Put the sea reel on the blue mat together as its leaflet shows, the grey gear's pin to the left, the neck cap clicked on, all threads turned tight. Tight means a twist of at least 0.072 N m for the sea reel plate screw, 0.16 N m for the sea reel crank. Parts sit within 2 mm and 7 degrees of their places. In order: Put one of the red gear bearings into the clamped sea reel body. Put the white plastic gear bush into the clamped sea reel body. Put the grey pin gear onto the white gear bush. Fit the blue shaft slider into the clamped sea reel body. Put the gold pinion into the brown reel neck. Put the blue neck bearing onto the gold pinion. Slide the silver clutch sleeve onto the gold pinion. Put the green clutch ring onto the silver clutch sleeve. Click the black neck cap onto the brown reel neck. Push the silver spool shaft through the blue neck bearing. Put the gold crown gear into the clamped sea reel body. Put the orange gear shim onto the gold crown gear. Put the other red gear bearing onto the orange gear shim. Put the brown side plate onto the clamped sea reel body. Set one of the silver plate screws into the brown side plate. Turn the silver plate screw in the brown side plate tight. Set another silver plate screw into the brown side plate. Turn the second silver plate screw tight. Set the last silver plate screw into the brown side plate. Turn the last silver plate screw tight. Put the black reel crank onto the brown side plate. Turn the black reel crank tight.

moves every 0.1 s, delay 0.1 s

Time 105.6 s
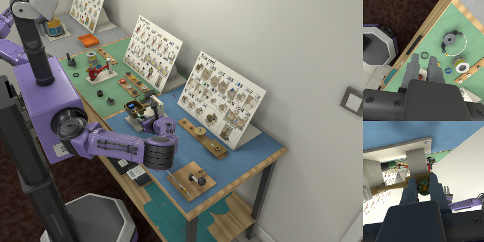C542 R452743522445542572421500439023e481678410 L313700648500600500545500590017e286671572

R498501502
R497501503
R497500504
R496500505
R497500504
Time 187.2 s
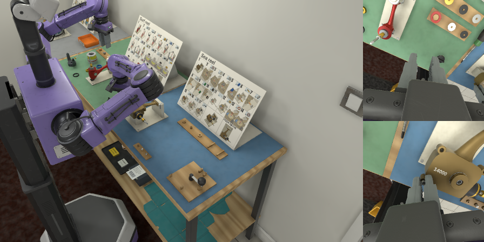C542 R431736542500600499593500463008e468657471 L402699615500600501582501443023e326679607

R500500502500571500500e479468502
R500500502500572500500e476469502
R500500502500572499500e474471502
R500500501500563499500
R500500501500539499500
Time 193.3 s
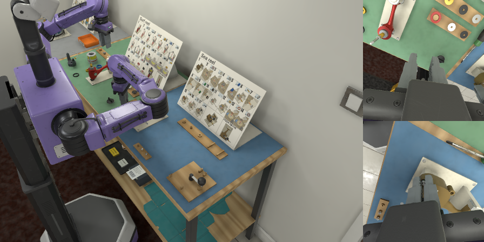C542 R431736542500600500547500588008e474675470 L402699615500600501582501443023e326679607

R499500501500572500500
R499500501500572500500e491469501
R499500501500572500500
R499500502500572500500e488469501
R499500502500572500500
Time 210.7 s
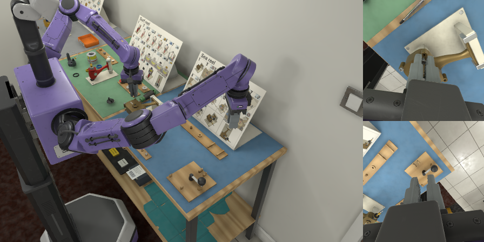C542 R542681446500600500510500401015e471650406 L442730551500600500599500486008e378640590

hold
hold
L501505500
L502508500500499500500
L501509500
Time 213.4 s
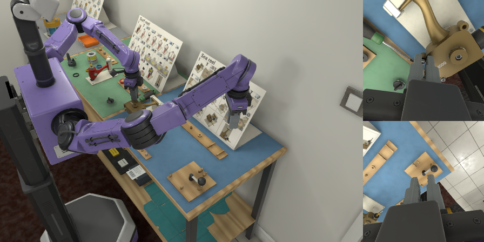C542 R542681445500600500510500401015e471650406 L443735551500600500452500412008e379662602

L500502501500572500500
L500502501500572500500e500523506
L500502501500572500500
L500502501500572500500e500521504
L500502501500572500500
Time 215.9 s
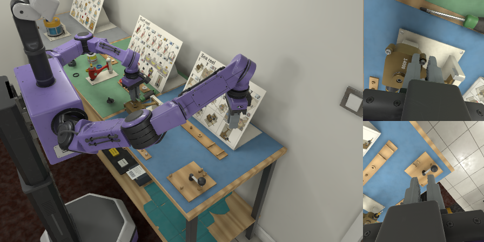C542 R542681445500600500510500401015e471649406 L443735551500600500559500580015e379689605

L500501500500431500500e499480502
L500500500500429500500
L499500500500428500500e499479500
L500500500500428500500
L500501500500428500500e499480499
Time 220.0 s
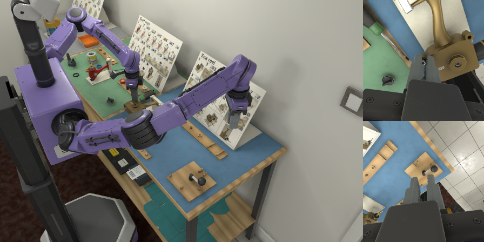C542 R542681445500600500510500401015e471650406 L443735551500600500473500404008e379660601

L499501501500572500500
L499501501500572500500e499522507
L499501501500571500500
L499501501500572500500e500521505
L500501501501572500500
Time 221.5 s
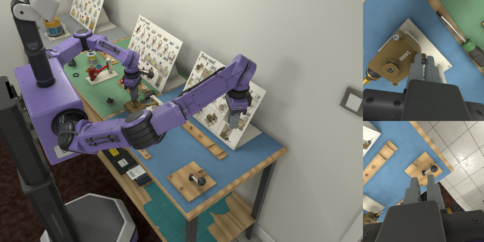C542 R542681445500600500510500401015e471650406 L443735551500600500538500593008e379686605

L500501500500535500500
hold
hold
hold
hold
L500501500500500500510
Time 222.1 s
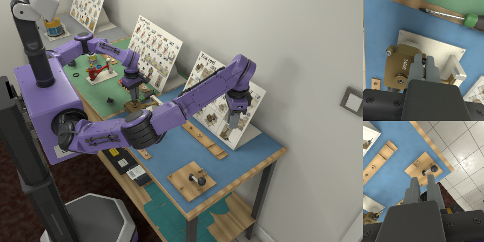C542 R542681445500600500510500401015e471650406 L443735551500600500572500569008e379690605

L500501500500500500507
hold
hold
L500501500500486500500
L500501500500463500500e500489501
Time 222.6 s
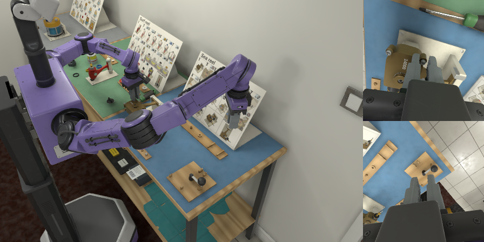C542 R542681445500600500510500401015e471650406 L443735551500600500572500570015e379690605

L500501500500441500500
L500501500500431500500e499481501
L500501500500428500500
L500501500500428500500e499479500
L500501500500428500500
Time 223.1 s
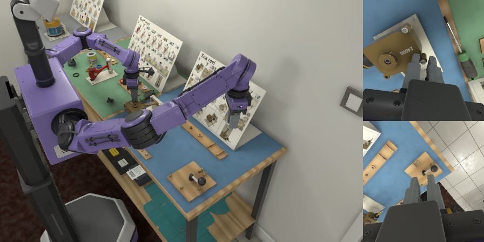C542 R542681445500600500510500401015e471649406 L443735551500600500476500597015e379682605

L500501500500428500500e499480499
L500501500500428500500
L499501500500428500500e499480498
L500500500500428500500
L500501500500429500500e500479496
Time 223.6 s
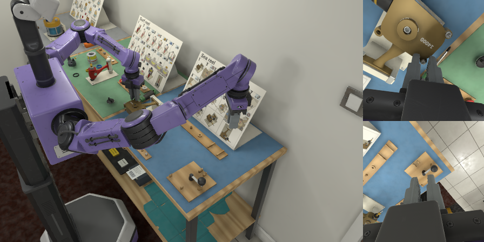C542 R542681445500600500510500401015e471650406 L443735551500600500405500531015e379675605

L500501500500429500500e500478495
L500501500500428500500e500480495
L500500500500428500500
L500501500500428500500e500477493
L500501500500428500500
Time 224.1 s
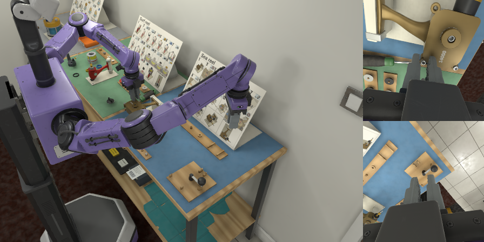C542 R542681446500600500510500401015e471650406 L443735551501600500439500421015e379663602

L500501500500428500500e500478492
L500500500500428500500
L499501500500429500500e500477490
L499501501500429500500
L499501500499428500500e499476487
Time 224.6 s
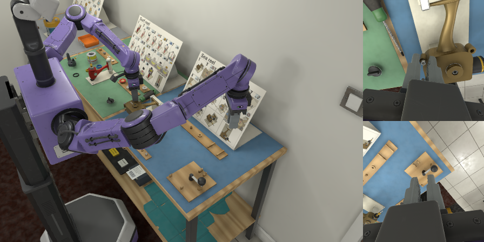C542 R542681445500600500510500401015e471649406 L443735551500600501544501410015e379653598

L500500500499428500500
L500501500500428500500e500474483
L500501501500442500500
L500501500500465500500
hold
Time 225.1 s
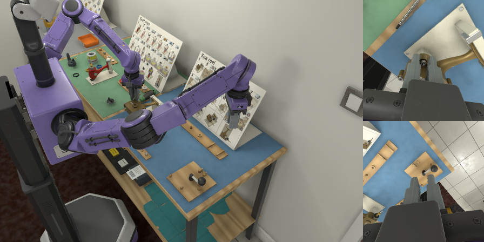C542 R542681445500600500510500401015e471649406 L443735551500600500598500482015e380644592

hold
hold
L500501500500501500485
hold
hold
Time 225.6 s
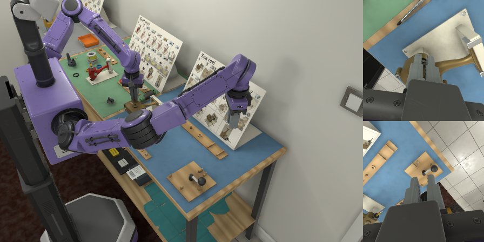C542 R542681445500600500510500401015e471650406 L443735551500600500599500487008e380642591

hold
L500501500500504500500
L500501500500525500500e498510508
L500501500500549500500
L500501500500566500500e497525519
L500501500500571500500
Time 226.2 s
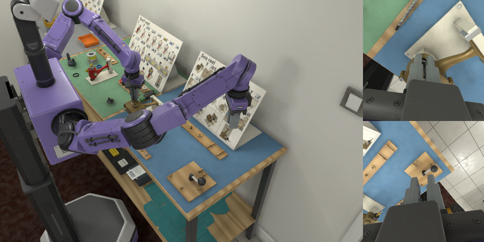C542 R542681445500600500510500401015e471650406 L443735551500600500592500461008e380645593

L499501500500571500500e497526517
L499501500500571500500
L499501500500572500500e497525513
L499501500500572500500
L499501501500572500500e498523510
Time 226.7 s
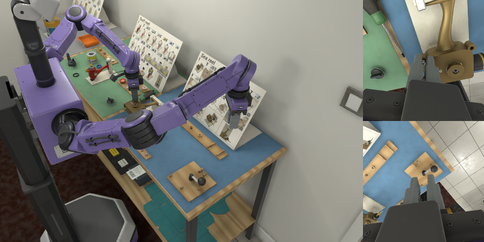C542 R542681445500600500510500401015e471650406 L443735551500600500495501400008e379659601

L499501501500571501500e499523509
L499501501500572501500
L499501501500572500500e499521506
L499501501500572500500
L500501501500572500500e499520505
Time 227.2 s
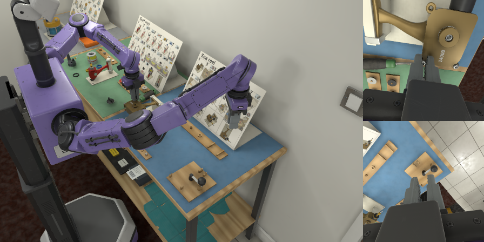C542 R542681445500600500510500401015e471650406 L443735551500600500413500451008e379667603

L500501501500572500500
L500501501500572500500e501521503
L500501501500571499500
L500501501500571499500e500521502
L500501501500572499500
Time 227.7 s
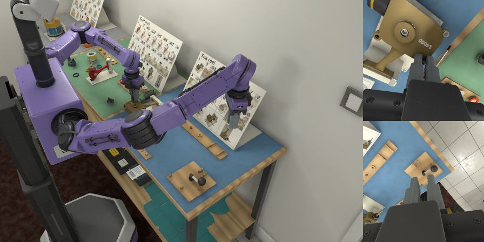C542 R542681445500600500510500401015e471649406 L443735551500600500425500566008e379678605

L500501501500572500500e499519502
L500501501500572500500
L500501501500572500500e500520500
L501501501500572499500
L501501501500568499500e500519499
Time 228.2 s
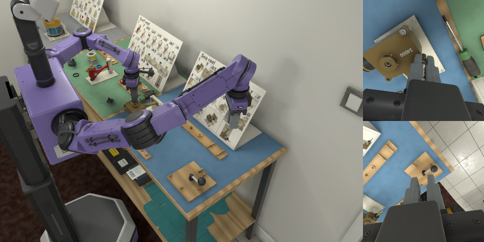C542 R542681445500600500510500401015e471649406 L443735551499600500527500596008e379687605

L501501500500547500500
L500501500500523500500
hold
hold
hold
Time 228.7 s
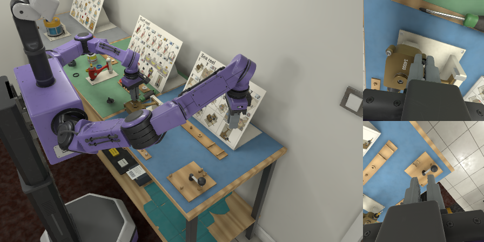C542 R542681445500600500510500401015e471649406 L443735551500600500572500569008e379691605

L500501500500500500510
L500501500500500500507
hold
L500501500
L500501500500487500500
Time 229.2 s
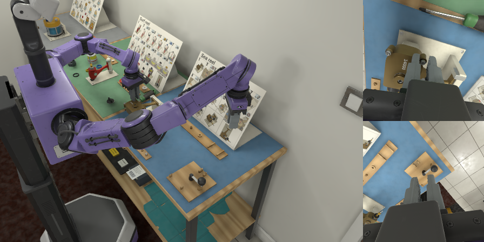C542 R542681446500600500510500401015e471649406 L443735551500600500572500569015e379691605

L500501500500463500500e500489501
L500501500500441500500
L500501500500430500500e500479501
L500500500500428500500
L500501500500428500500e498480501
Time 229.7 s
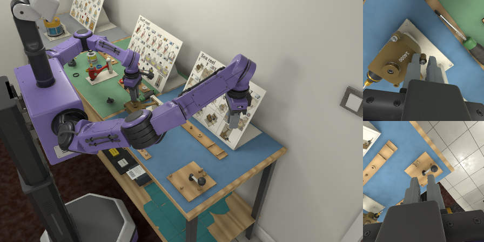C542 R542681445500600500510500401015e471650406 L443735551500600500521500598015e379686605

L500501500500428500500
L500501500500428500500e498481500
L500500500500428500500
L499501500500429500500e499480498
L500501500500429500500
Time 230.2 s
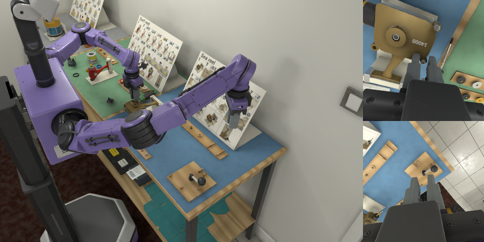C542 R542681445500600500510500401015e471650406 L443735551500600500414500552015e379675605

L500501500500428500500e501481496
L500501500500428500500
L500501500500428500500e500479495
L500501500500428500500
L500500500500428500500e500479494
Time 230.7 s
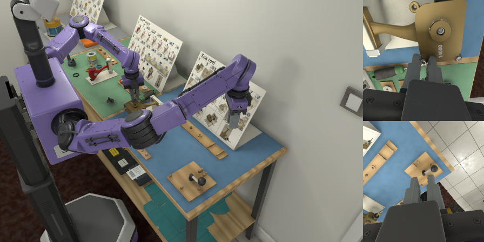C542 R542681445500600500510500401015e471650406 L443735551500600500416501446015e379665603

L500500500500428500500
L499501500499428500500
L500501500499428500500e500475490
L499501500500429500500
L500501500500429500500e501477488
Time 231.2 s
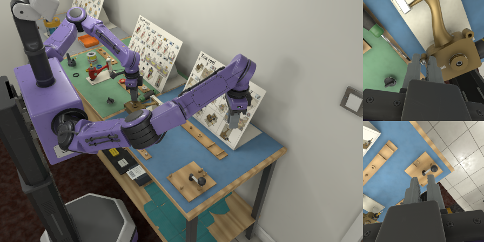C542 R542681446500600500510500401015e471649406 L443735551500600500502500400015e379657600

L500501500500428500500
L500501500500428500500e500476485
L500500500500428500500
L499501500500442500500e500479485
L500500500500466500500
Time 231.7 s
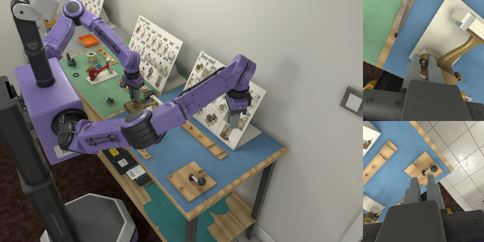C542 R542681445500600500510500401015e471650406 L443735551500600500595500468015e380644592

L500501500500487500500
hold
hold
hold
L499501500500501500485
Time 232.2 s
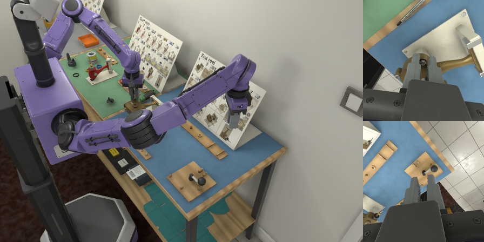C542 R542681446500600500510500401015e471650406 L443735551500600500599500487015e380643591

hold
hold
hold
L500501500500513500500
L500501500500537500500e498514511
L500501500500558500500
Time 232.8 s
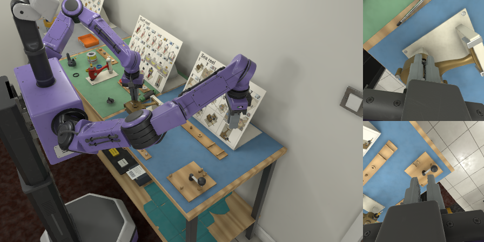C542 R542681445500600500510500401015e471650406 L443735551500600500598500478008e380644592

L500501500499569500500e497526519
L499501500499572500500e497526517
L499501500500572500500e497527516
L499501500500572500500
L499501500500572500500e499524511
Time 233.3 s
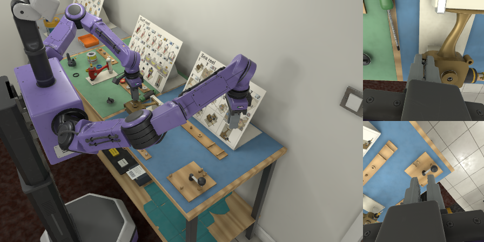C542 R542681445500600500510500401015e471650406 L443735551500600500528500404008e379656599

L499501500500572500500
L499501501500571500500e499523509
L499501501500571500500
L499501501500572500500e498521507
L499501501500572500500
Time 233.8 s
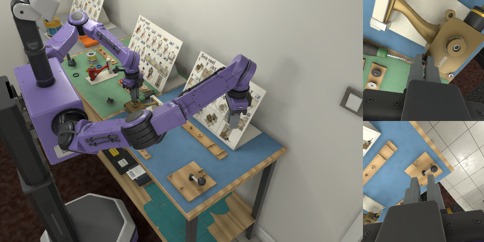C542 R542681445500600500510500401015e471649406 L443735551500600500426500433008e379666603

L499501501500572500500e499520505
L500501502500572500500
L500501502500572500500e501521503
L500501502500572499500
L500501502500571499500e499522503
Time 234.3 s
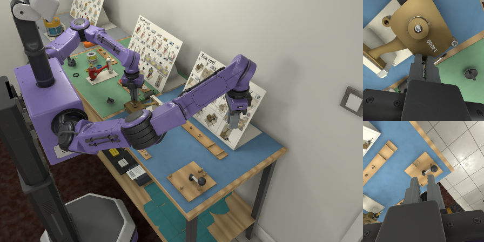C542 R542681445500600500510500401015e471650406 L443735551499600499407500538008e379676605

L500501501500571499500
L500501501500572499500e500518501
L501501501500572499500e501518501
L501501501500572499500
L501501501500572499500e501519499
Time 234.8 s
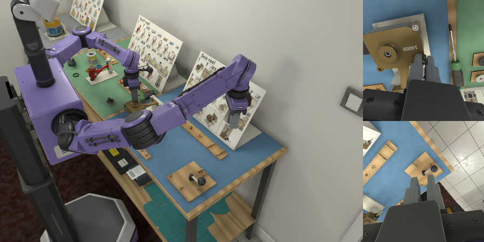C542 R542681445500600500510500401015e471650406 L443735551499600499494500600008e379685606

L501501501500572499500
L501501501500558499500e501517498
L501501500500535500500
hold
hold
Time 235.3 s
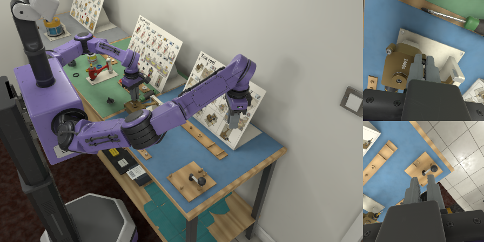C542 R542681445500600500510500401015e471649406 L443736551500600500570501571008e379691605

R500501500
hold
L500501500500499499510
L500501500500499499507
hold
hold
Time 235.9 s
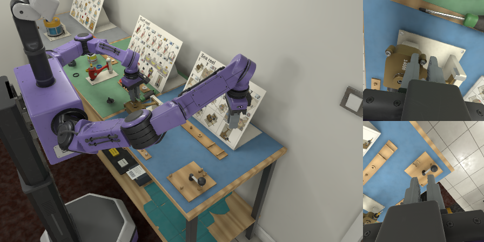C542 R542681445500600500510500401015e471649406 L443735551500600500572500569014e379691605

L500501499500487500500
L500501500500463500500e500488501
L500501500500441500500
L500501500500430500500e499479502
L500500500500428500500
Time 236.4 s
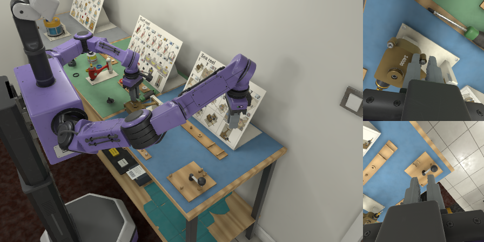C542 R542681445500600500510500401015e471649406 L443736551500600500532500595015e379686606

L500500500500428500500e501479499
L500500500500428500500
L500501500500428500500e501480498
L500501500500429500500
L500501500500429500500e500481498
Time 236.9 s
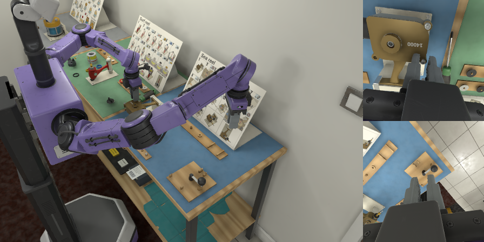C542 R542681445500600500510500401015e471650406 L443735551500600500436500577015e379679605

L500501500500428500500
L500501500500428500500e499479497
L500500500500428500500
L500500500500428500500e500479495
L500500500500428500500
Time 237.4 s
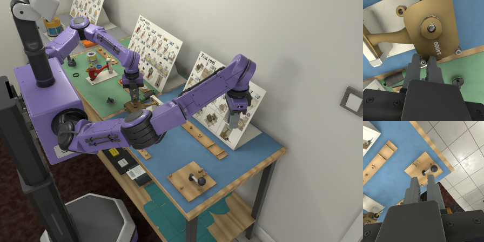C542 R542681445500600500510500401015e471650406 L443735551500600500406500466015e379667603

L500501500500428500500e500479494
L500501500500428500500
L499501500500428500500e500478492
L499501500500429500500
L499501500500429500500e499477490
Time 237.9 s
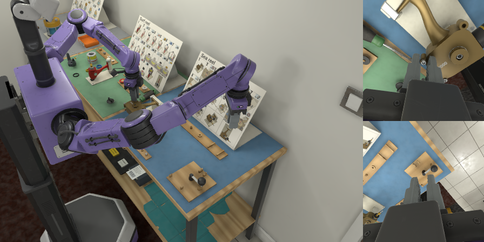C542 R542681445500600500510500401015e471649406 L443735551500600501479501402015e379659601

L500500500500428499500
L500500500500428500500e500475487
L500500500500428500500
L500501500499428500500e500475484
L500501500500442499500
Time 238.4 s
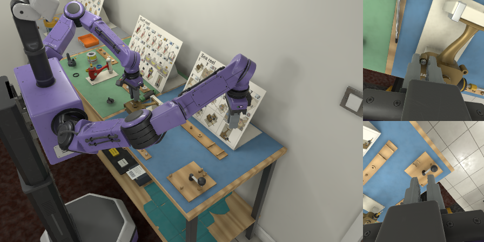C542 R542681445500600500510500401015e471649406 L443735551499600500579501439015e380648595

L500501500500466500500
hold
hold
L500501501500500500500
hold
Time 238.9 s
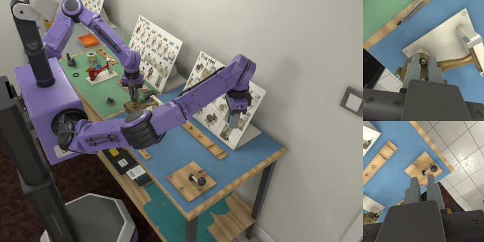C542 R542681445500600500510500401015e471649406 L443735551500600500599500487015e380643591

L500501500500500500485
hold
hold
hold
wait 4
L500501500500514500500e498506506
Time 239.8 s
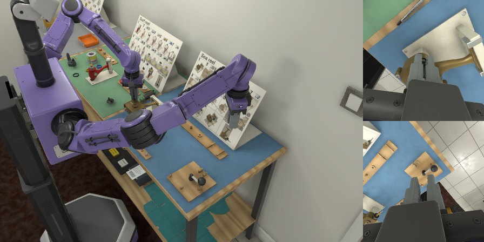C542 R542681445500600500510500401015e471649406 L443735551500600500599500487007e380643591

L500502500500537500500
L500502500500559500500e497523517
L500502500500569500500
L500502500499572500500e497527517
L499502500499572500500
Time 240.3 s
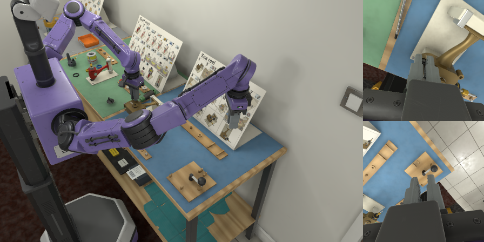C542 R542681445500600500510500401015e471650406 L443735551500600501567501426007e379651597

L499502500499572500500e498526514
L499502500500572500500
L499502500500572500500e499526511
L499502501500572500500
L499502501500571500500e499524508
